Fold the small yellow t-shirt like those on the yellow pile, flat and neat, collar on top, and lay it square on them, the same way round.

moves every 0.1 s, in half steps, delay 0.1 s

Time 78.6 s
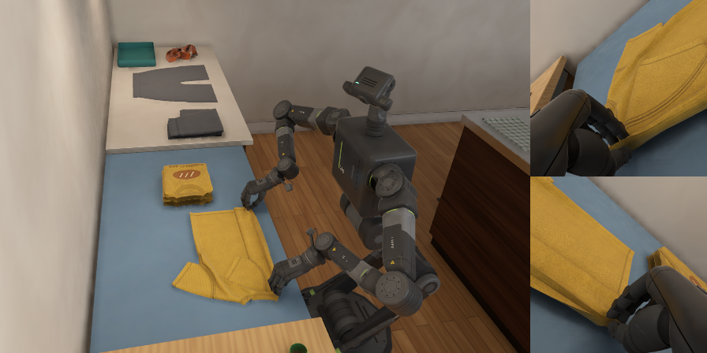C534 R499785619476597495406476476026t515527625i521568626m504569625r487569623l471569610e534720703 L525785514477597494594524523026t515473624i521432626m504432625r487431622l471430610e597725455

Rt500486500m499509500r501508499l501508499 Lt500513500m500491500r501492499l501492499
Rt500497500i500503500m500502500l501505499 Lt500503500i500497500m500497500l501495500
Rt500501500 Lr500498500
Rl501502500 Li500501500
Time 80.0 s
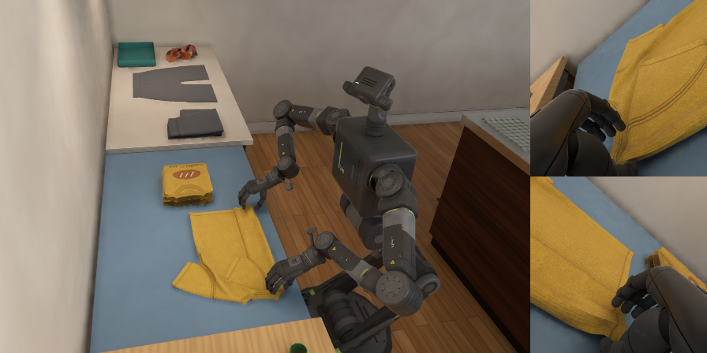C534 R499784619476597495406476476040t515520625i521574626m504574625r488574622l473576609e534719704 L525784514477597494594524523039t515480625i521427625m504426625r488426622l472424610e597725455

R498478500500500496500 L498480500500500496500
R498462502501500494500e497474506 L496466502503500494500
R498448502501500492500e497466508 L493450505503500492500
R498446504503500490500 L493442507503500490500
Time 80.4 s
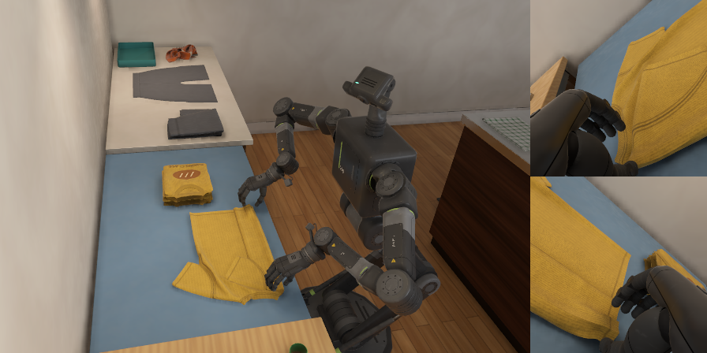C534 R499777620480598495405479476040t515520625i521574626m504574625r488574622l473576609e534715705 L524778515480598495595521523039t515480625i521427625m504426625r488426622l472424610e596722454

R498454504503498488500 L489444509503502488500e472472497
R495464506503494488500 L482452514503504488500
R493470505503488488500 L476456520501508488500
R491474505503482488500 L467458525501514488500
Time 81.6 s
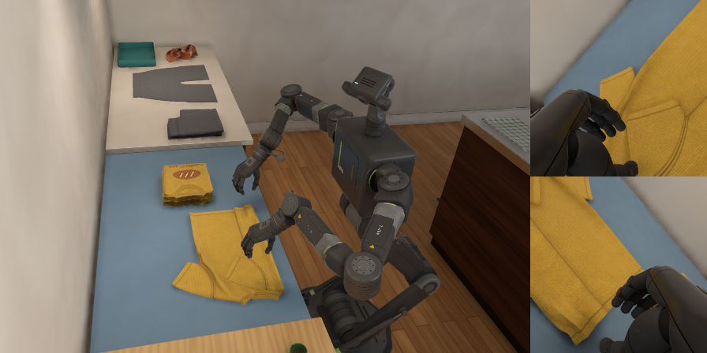C534 R496765623500600500417500444040t515520625i521574626m504574625r488574622l473576609e540703711 L507759529501600500600499497039t515480625i521427625m504426625r488426622l472424610e572715460

R500498500500500500500 L502498498
hold
hold
hold
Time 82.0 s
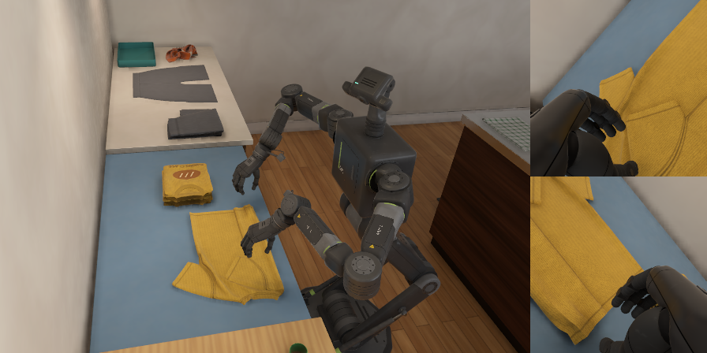C534 R496765623500600500417500444040t515520625i521574626m504574625r488574622l473576609e540703711 L507759529501600500600499498039t515480625i521427625m504426625r488426622l472424610e572715460

hold
hold
hold
R500500498 L502500498
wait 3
B500499500
B501491500
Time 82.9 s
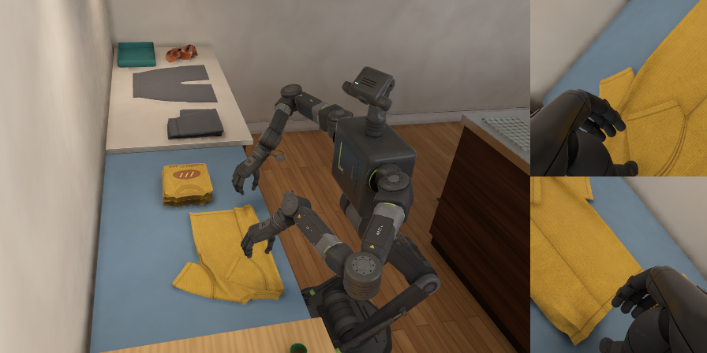C534 R496766623500600500417500444040t515520625i521574626m504574625r488574622l473576609e540703711 L507759529501600500600499498039t515480625i521427625m504426625r488426622l472424610e573715460

B504477501
B507463501
B508456501
B507458501
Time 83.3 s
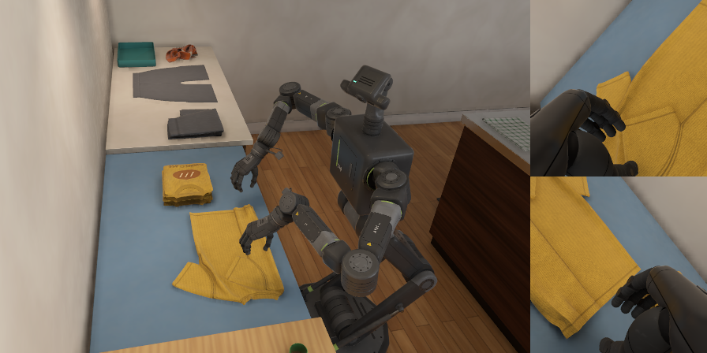C534 R492765631499600501417500444040t515520625i521574626m504574625r488574622l473576609e535703723 L504759537500600500600500498039t515480625i521427625m504426625r488426622l472424610e567715472

B505470501
B502486500
hold
hold
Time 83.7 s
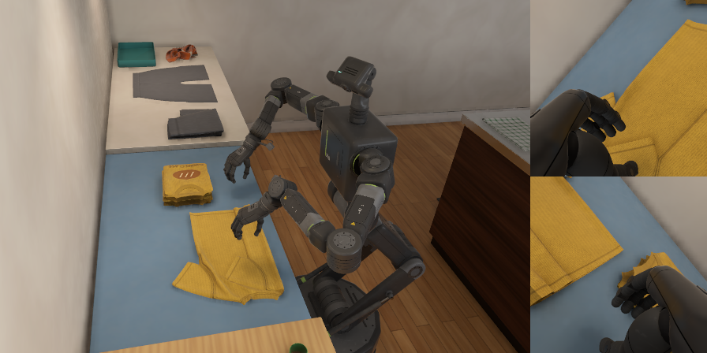C534 R487766642500600500417500444040t515520625i521574626m504574625r488574622l473576609e530703729 L499759548501600500600499498039t515480625i521427625m504426625r488426622l472424610e566715479

hold
hold
L497496510
hold
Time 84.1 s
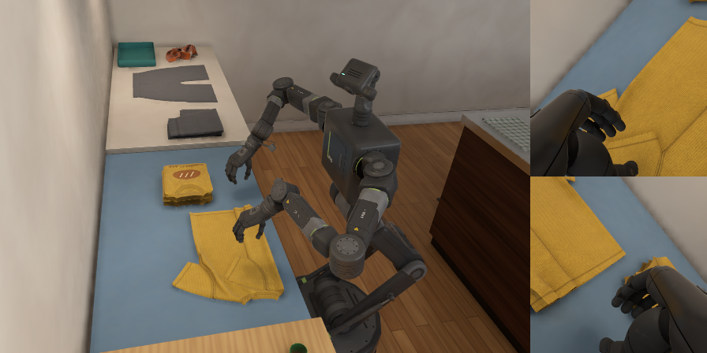C534 R488766641500600500417500444040t515520625i521574626m504574625r488574622l473576609e531703729 L499759547500600500600500498039t515480625i521427625m504426625r488426622l472424610e565715479

hold
hold
R503498494500496500500 L495498506500502500500
R503498494500492500500 L486494515500506500500
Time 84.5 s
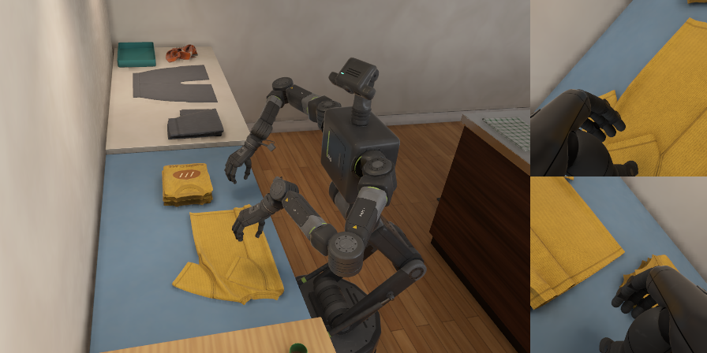C534 R487766641500600500417500444040t515520625i521574626m504574625r488574622l473576609e531703730 L499759548501600500600499498039t515480625i521427625m504426625r488426622l472424610e564715479

R505500490500488500500 L477492528500510500500
R505500488500484500500 L470490537500512500500
R508500483500478500500 L461488546500516500500
R510500481500474500500 L455486552500518500500
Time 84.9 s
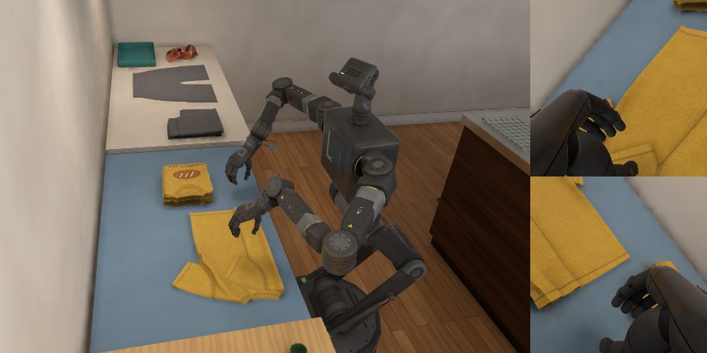C534 R488766639500600500424500435040t515520625i521574626m504574625r488574622l473576609e530703729 L493758555501600500599499489039t515480625i521427625m504426625r488426622l472424610e557716484

R510502479500472500500 L452484555502518502500
R510502479500472500500 L452484557502518502500
R510500479500472500500 L452484557500520502500e448490541
R510500481500472500500 L452484555500520500500
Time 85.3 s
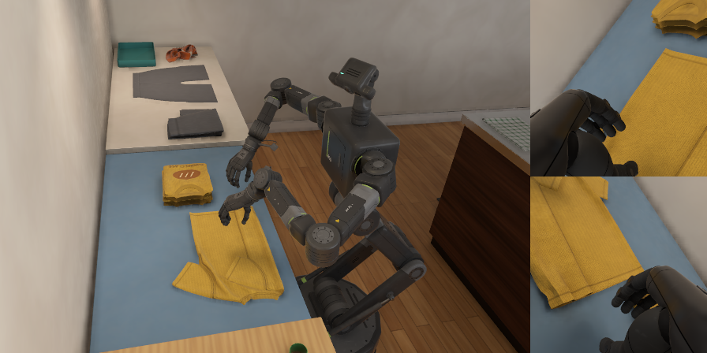C534 R490767635500600500436500423040t515520625i521574626m504574625r488574622l473576609e528703728 L484755565500600500598500478039t515480625i521427625m504426625r488426622l472424610e546715492

R510500479500472500500 L454484556500520500500
R512500479500472500500 L454484556502520500500
R512500479500472500500 L452484555502520502500
R510500479500472500500 L452484555502518502500
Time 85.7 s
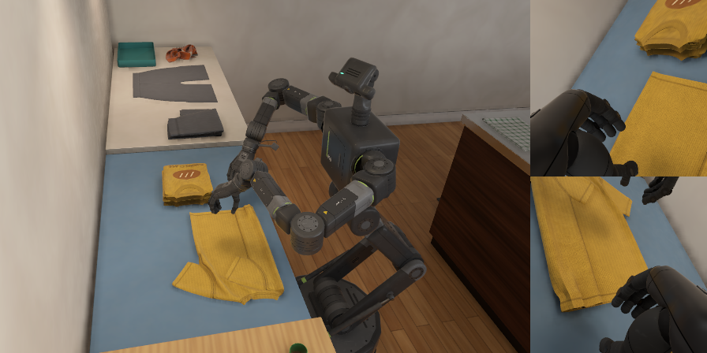C534 R492767632500600500452500412040t515520625i521574626m504574625r488574622l473576609e526704726 L475753576501600500594499465039t515480625i521427625m504426625r488426622l472424610e537713501

R510500479500474500500 L452484555500518502500
R510500479500474500500 L454484554500518502500
R512500479500472500500 L454484556502520502500
R512500479500472500500 L456484554502520500500e466484557
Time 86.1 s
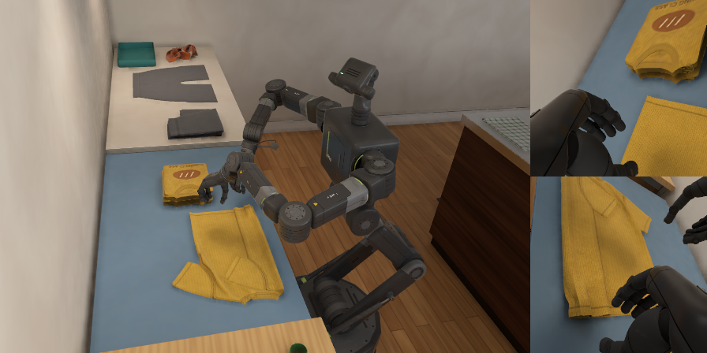C534 R493767628500600501470500405040t515520625i521574626m504574625r488574622l473576609e522704723 L465750588500600500588500453039t515480625i521427625m504426625r488426622l472424610e529712512

R512500481498476500500 L459484548500518500500
R508500483500480500500e483498486 L466486541500514502500
R507500487500484500500e487494491 L475490532502510502500
R507498491500488500500 L484492520502506502500
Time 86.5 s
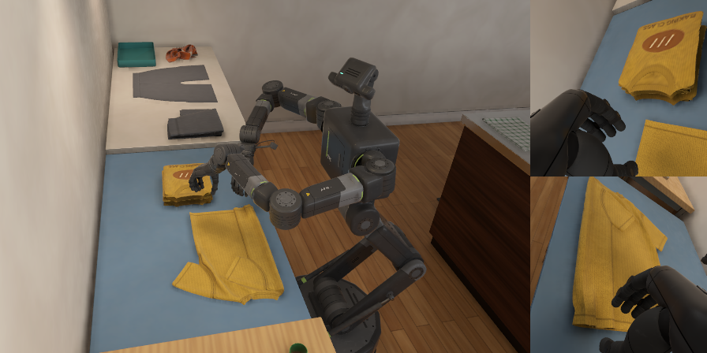C534 R495768624500600500486500401040t515520625i521574626m504574625r488574622l473576609e519704720 L457748598500600500582500443039t515480625i521427625m504426625r488426622l472424610e524709522

L493494507500504500500
L500496502
R502498498
hold
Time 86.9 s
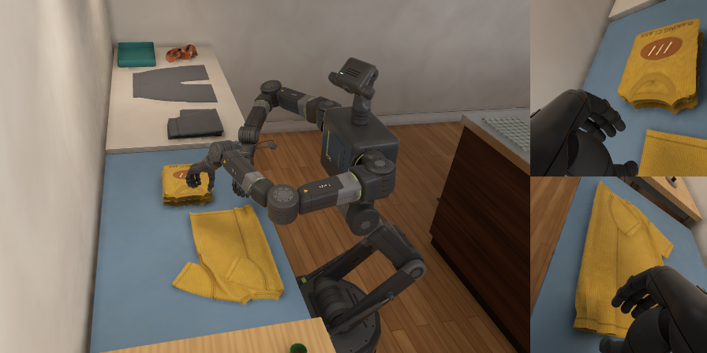C534 R495768624500600500489500401040t515520625i521574626m504574625r488574622l473576609e518704720 L455747600500600500581500441039t515480625i521427625m504426625r488426622l472424610e523709524

hold
R500500496500498500500t500503500i500498500m500499500r500499500l500499500 L498506500500506502500t500497500r500502500l500502500
R501502492500496500500t500509498i500496499m500498499 L496514504500512502500t500491499i500503500m500502500
R501506488500492500500t500503500i500498500m500499500l500499500 L493524507502522500500t500497500i500501500m500501500r500501500
R503508486500490502500t500499500m500499500 L491532509502528500500t499501500m500502500
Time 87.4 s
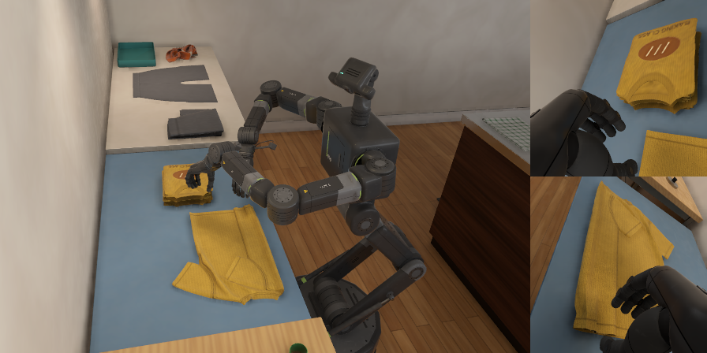C534 R495769623500600500491500400032t515525624i521571625m504573625r488573622l473575609e517704719 L454749600500600500577500436032t516475624i521428625m504427625r488428622l472425610e523711525

R502510484500490502500 L489542509500532500500m500501500
R502512484500490500500i500501500 L489544511500534500500
R502516484500490500500 L489548511500532500500
R501518486500490500500 L489548509500528500500t500501500
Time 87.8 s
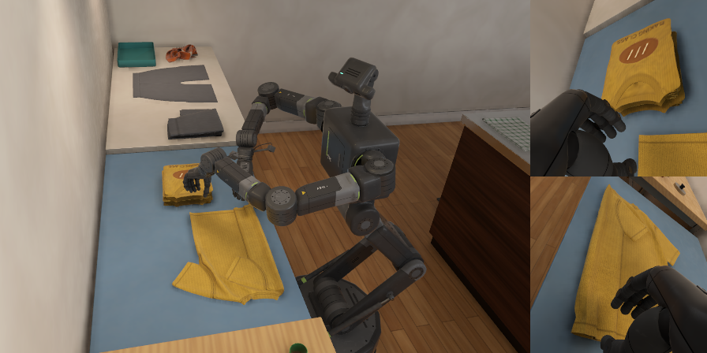C534 R495771620500600500498500400035t515522624i521572625m504572625r488573622l473575609e514706716 L451758602501600500561500421035t515478624i521428625m504428625r488427622l472425610e522716531

R499520486500492500500 L491548507500522500500
R501520488500492500500 L493548505500518502500
R501520490 L495550506500514502500
R501520492500496500500 L498550504500510500500e499512526
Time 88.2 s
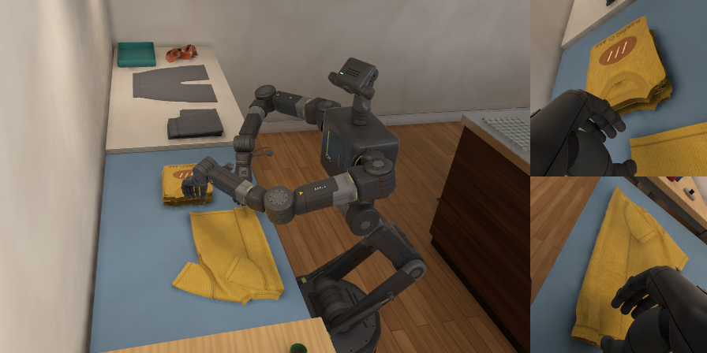C534 R495776618500600500504500400035t515522624i521572625m504572625r488573622l473575609e512708713 L449768604500600500549500413035t515479624i521428625m504428625r488427622l472425610e522721538

R501524494 L498552504500508500500e498504524
R501526494500496500500 L498552504e498502522
R501526494 L498548502500504502500e500506522
R501524494 L500542500e502512522
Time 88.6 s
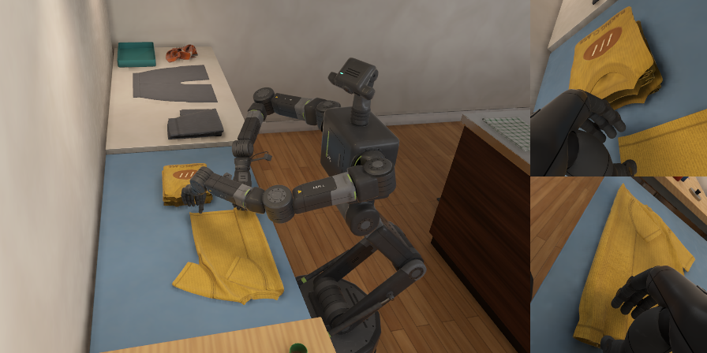C534 R494781617500600500506500400035t515522624i521572625m504572625r488573622l473575609e511710711 L448779605501600500545500410036t515479624i521428625m504428625r488427622l472425610e522722542

R500520496 L500534500e502514520
R500512498 L502524498
L502512498
R502500498
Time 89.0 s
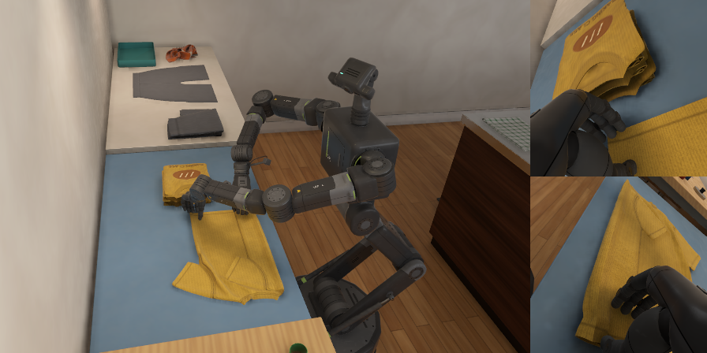C534 R494785616500600500507500400035t515522624i521572625m504572625r488573622l473575609e511712710 L448785605500600500544500410036t515479624i521428625m504428625r488427622l472425610e522724545

hold
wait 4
L504494498
hold
hold
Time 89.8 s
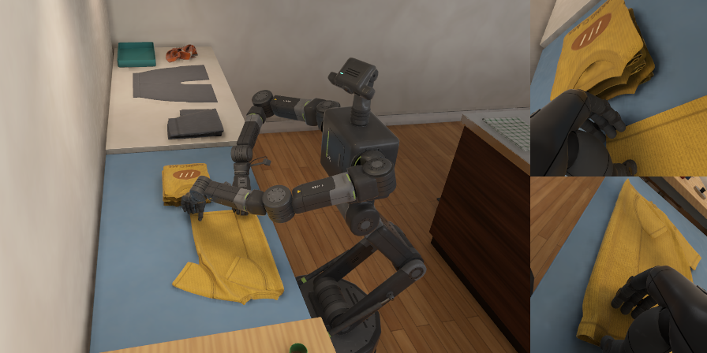C534 R494785616500600500507500400035t515522624i521572625m504572625r488573622l473575609e510712710 L448785605500600500544500410036t515479624i521428625m504428625r488427622l472425610e522724544

hold
R502502498 L502502498
R502506496 L502506498
R502510496 L502508498
R502508496 L502506498
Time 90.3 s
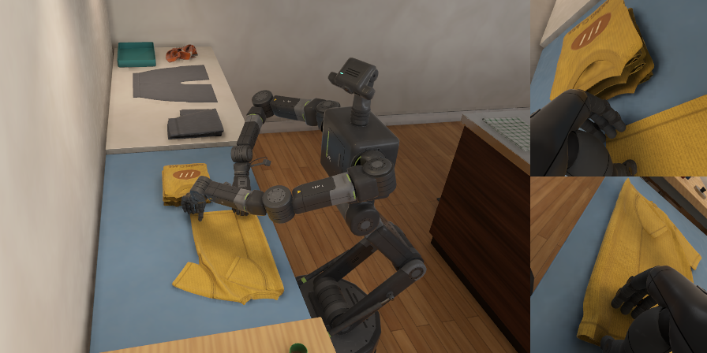C534 R494786616500600500507500400035t515522624i521572625m504572625r488573622l473575609e510713710 L448786605500600500544500410036t515479624i521428625m504428625r488427622l472425610e523724545

hold
R504500498
R504500498
hold
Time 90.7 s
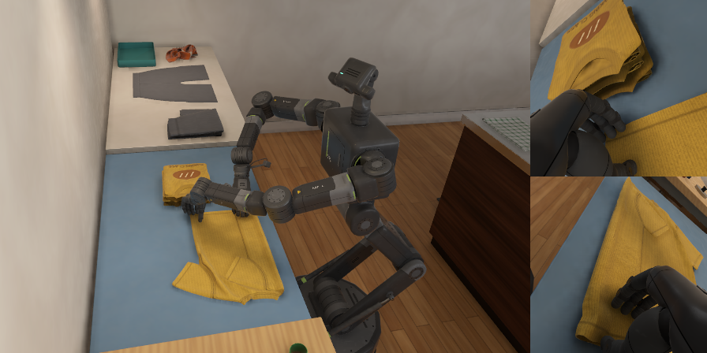C534 R494787616500600500506500400035t515522624i521572625m504572625r488573622l473575609e510713710 L448787605500600500544500410036t515479624i521428625m504428625r488427622l472425610e523725545

R502500498
hold
Rt500499500 Li500501500
L504500498
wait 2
Rt500500501m499501501 L502500498m500499500
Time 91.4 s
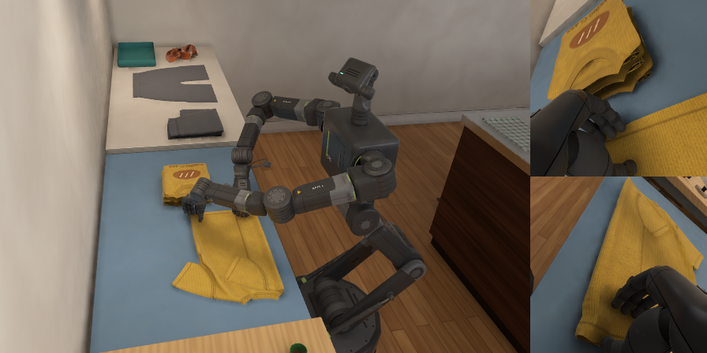C534 R494787615500600500506500400036t515521625i521572625m504572625r488573622l473575609e510713710 L448787605500600500544500410035t515479624i521428625m504428625r488427622l472425610e523725545

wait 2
R502502498 L502502498i501500501
L502504498t501500500m500500501
R502504500
Rt501500499m500501500
Li500499500
R502502500502500500500 Lm500499500
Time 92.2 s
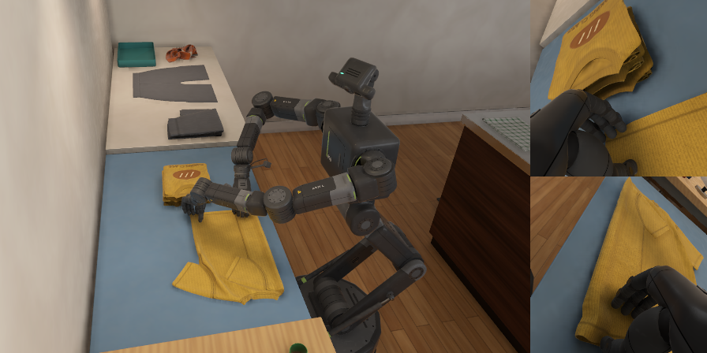C534 R494787615500600499507499400035t515522625i521572625m503572625r488573622l473575609e510713710 L448787605500600500544501410035t515479624i522429626m504428626r488427622l472425610e523725545

hold
Rm501501500
hold
Rt500504500i500495500m500496500r500495500l500495500 Lt500495500i500506500m500505500r500505500l500504500
hold
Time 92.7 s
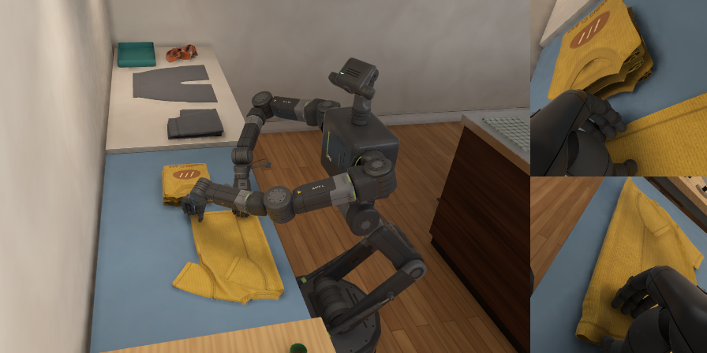C534 R494787615500600500507500400034t515522624i521571625m504571625r488572622l473574609e510713709 L448787605500600501544501410034t515478624i521429626m504429625r488428622l472426610e523725545

Ri500495500m500496500r500495500l500495500 Lt500495500i500507500m500505500r500505500l500504500
Rt500503500i500495500m500496500r500494500l500495500 Lt500495500i500507500m500505500r500505500l500505500
Rt500503500i500495500m500496500l500495500 Lt500495500i500506500m500505500r500505500l500505500
Rt500503500i500495500m500496500r500494500l500495500 Lt500495500i500507500m500505500r500505500l500506500
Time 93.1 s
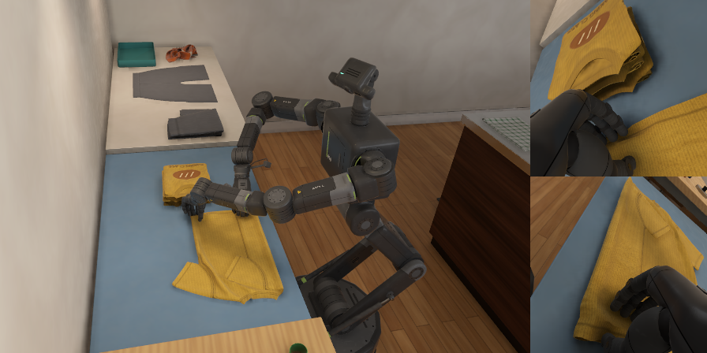C534 R494787615500600500506500400025t515526624i521565626m504566625r488564622l472567609e510713709 L448787605500600501544501410020t515472625i521438626m504436625r488436622l472433610e523725545

Rt500504500i500495500m500496500r500494500l500495500 Lt500495500i500507500m500505500r500506500l500506499
Rt500504500i500494500m500496500r500494500l500495500 Lt500495500i500507500m500505500r500506500l500506499
Rt500504500i500494499m500496500r500494500l500495500 Lt500495499i500507499m500505500r500506500l500506500
Rt500505500i500493499m500496500r500494500l500495500 Lt500494500i500507499m500505500r500506500
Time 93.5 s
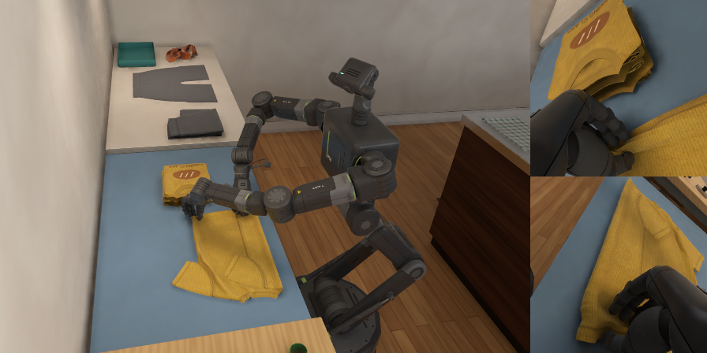C534 R494787615500600500507500400017t515529624i521561626m504561625r488558622l472561609e510713709 L448787605500600500544501410009t515468625i521445626m504442625r488442622l472439609e523725545

Rt500505500i500494500m500496501r500494500l500495500 Lt500494500i500507499m500505500r500506500l501505500
Rt500505500m500496500r500494499l500494500 Lm500504500r500506500l501506500
Rt500506500i500494500m500495500r500494499l500494500 Lt500492499i499505498m500505500r500506500l500506500
Rt500507500i500493499m500495500r500495500l501494500 Lt500497499i499503499m500505500r500505499l500505500
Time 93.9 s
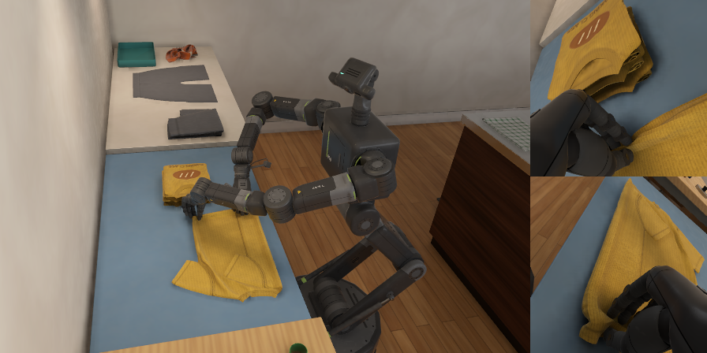C534 R494787615500600500506500400009t515532625i521556626m504556625r488550622l472553609e510713709 L448787605500600500544500410001t515465626i522450626m504448625r488450622l472447609e523725545

R500504500t500508499i500492498m500495500r500497500 Lm500505500l500504500
Rt500504499i500493498m500494500 Lt501487497i499506498m500502499
Ri499497499m500494499l500499500 Lt503472490i498514494m500504497
Rm500494499 Lt505460481i497521490m501508495
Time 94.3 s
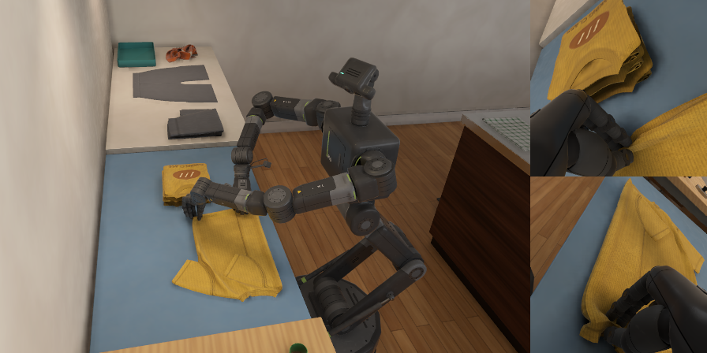C534 R494787615500600500507500400005t515532626i522551626m504552626r487547622l473549609e510713709 L448787605500600500544500410000t514464625i519449626m504450625r488453621l472451609e523725545

Rt502521493i499491496m501496497 Lt506457477i499524488m501510494
Rt504535486i498483493m501493495
Rt506544477i498478489m501490493
R502504500500500500500i496478489 Li497525487
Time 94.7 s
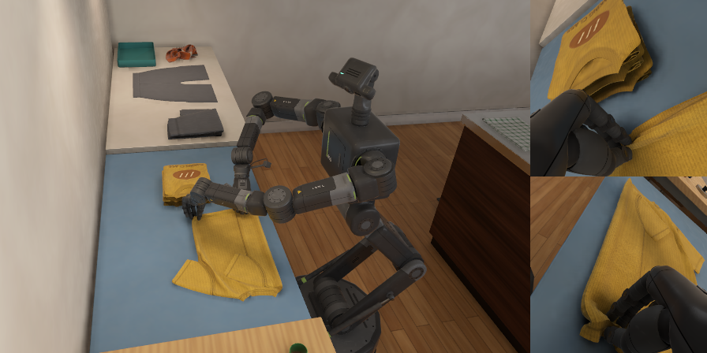C534 R494787615500600500507500400002t515535625i524550626m504552626r487547622l472549610e510713709 L448787605500600500544500410000t515462625i521449626m505450625r488453621l472451609e523725545

Rt505543478m501488494
Ri497477489
R502502500
hold
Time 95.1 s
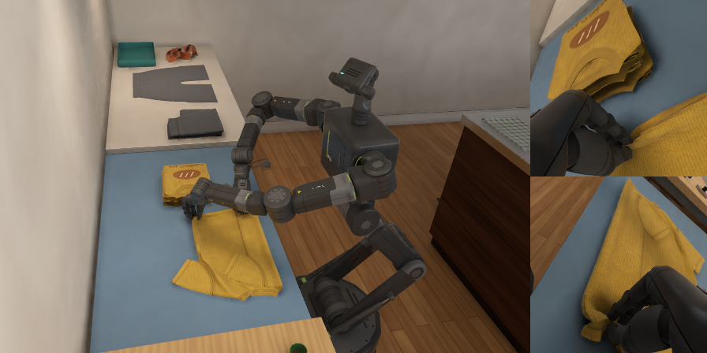C534 R494787615500600500507500400001t514536625i521551626m503552626r487548622l472549610e510713709 L448787605500600500544500410000t515462625i522448626m505450625r488453621l472451609e523725545

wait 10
L504502498
hold
hold
hold
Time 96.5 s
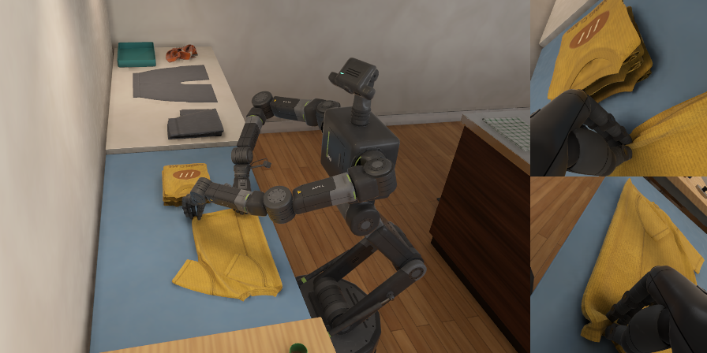C534 R494787615500600500507500400001t514536625i521551626m503552626r487548622l472549610e510713709 L448787605500600500544500410000t515462625i522448626m505450625r488453621l472451609e523725545

R502496498 L502498496
R502490496 L503492494
R503482492 L505482490
R505472486 L505472488
R508464483t506543477i497476488m502486493 L506464484
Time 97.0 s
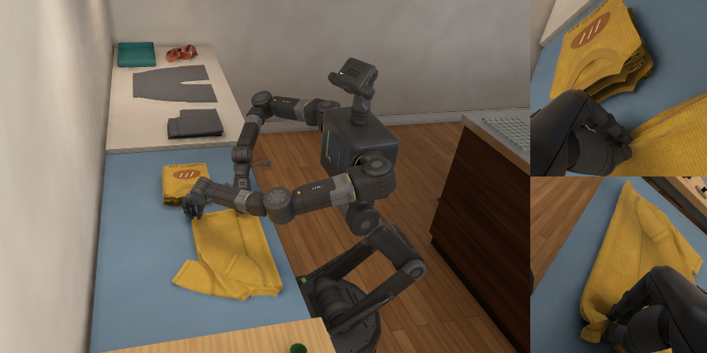C534 R494784614500600500507500400001t514536625i521551626m503553626r487548622l472549610e510712709 L449785604500600500544500410000t515461625i522448626m505450625r488453621l472451609e523724542

R508462481e491482493 L506460481
R506462481e489482489 L508460479
R506464479e489484489 L508462477
R508464477 L506464477
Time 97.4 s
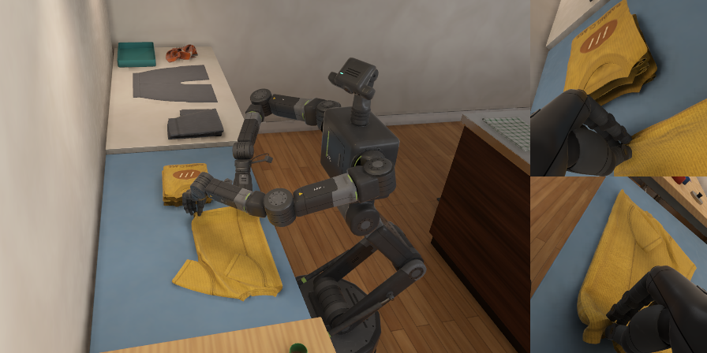C534 R495777611500600500507500400001t514536625i521550626m504552626r487548622l472549610e508709707 L450777600500600500544500410000t515461625i522448626m505450625r488453621l472451609e523721536

R509464475 L506464477
R509464475 L509464475500502498500
R509466475 L509464473
R509468473 L509466473502502500500
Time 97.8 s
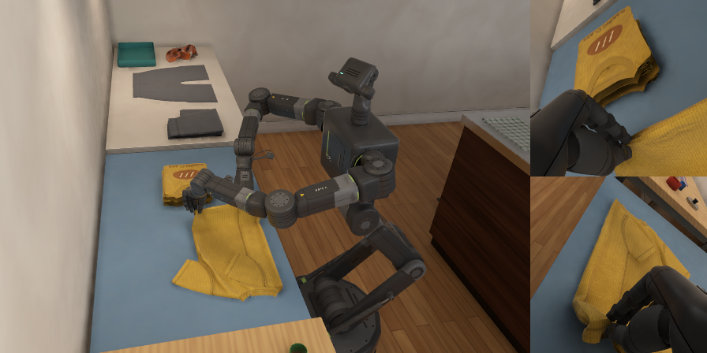C534 R497770606500600500507500400001t514536625i521550626m504552626r487548622l472549610e505707705 L450770595500600500543500410000t515461625i522448626m505450625r488453621l472451609e523718530

R509468471 L509468473502502500500e505482470
R511468469 L509466469500502500500
R511468469 L509466469500502500500
R511470471 L509472471500504500500
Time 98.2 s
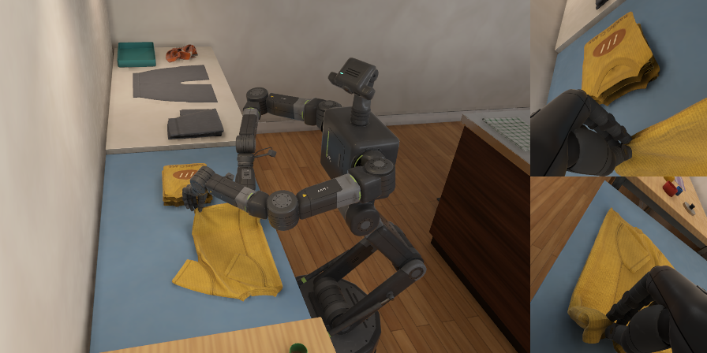C534 R498764600500600500507500400001t514536625i521550626m504552626r487548622l472549610e502705700 L452764589500600500542500409000t515461625i522448626m505450625r488453621l472451609e524715524

R509476475 L507476473
R508482481 L506480479
R506486484 L506486484
L505492492
